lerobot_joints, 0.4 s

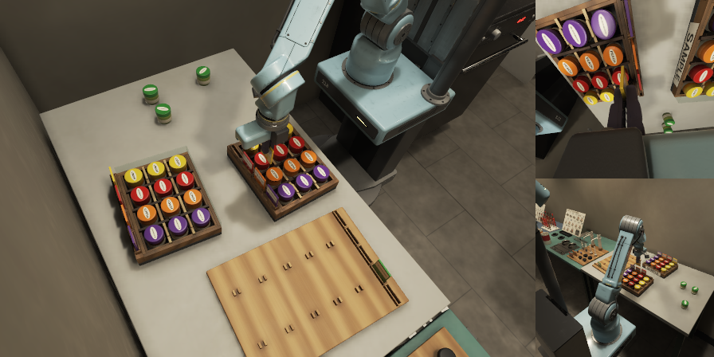R joints -6 35 17 96 -28 59 -76, 566 169 169, 1 1 -100, 100 -3 1, 3. Torso joints 531. Base. Camera 914 581 861, -36 -41 -84, -83 55 9
{"j1.pos": -6.5, "j2.pos": 34.8, "j3.pos": 17.2, "j4.pos": 95.9, "j5.pos": -27.6, "j6.pos": 59.1, "j7.pos": -76.1, "grip.pos": 4, "t1.pos": 530.6, "forward.pos": 0.0, "left.pos": 0.0, "turn_left.pos": 0.0}

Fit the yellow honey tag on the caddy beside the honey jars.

{"j1.pos": 3.0, "j2.pos": 36.3, "j3.pos": 16.6, "j4.pos": 97.2, "j5.pos": -27.6, "j6.pos": 56.0, "j7.pos": -85.1, "grip.pos": 0, "t1.pos": 530.6, "forward.pos": 0.0, "left.pos": -0.1, "turn_left.pos": 0.0}
